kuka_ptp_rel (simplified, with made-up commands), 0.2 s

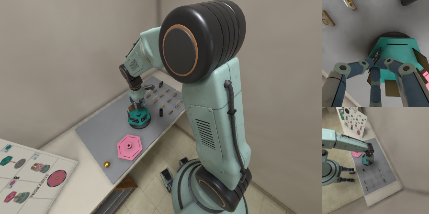R joints -13 19 103 -5 46 -125, 467 99 968, 6 -1 -100, -77 63 -5, 7, tips 0 -12 146, 9 6 145, -9 6 146. Torso joints 259. Base. Camera 39 176 1498, 52 -27 -81, -46 -89 0

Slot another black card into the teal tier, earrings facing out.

PTP_REL {A1 2.57, A2 -0.12, A3 -2.29, A4 1.25, A5 1.81, A6 5.38}
GRIP(36.4)
SET_thumb({thumb_x 0.0, thumb_y -12.0, thumb_z -0.9})
SET_index({index_x 9.9, index_y 6.0, index_z 0.8})
SET_middle({middle_x -11.5, middle_y 6.5, middle_z 0.0})
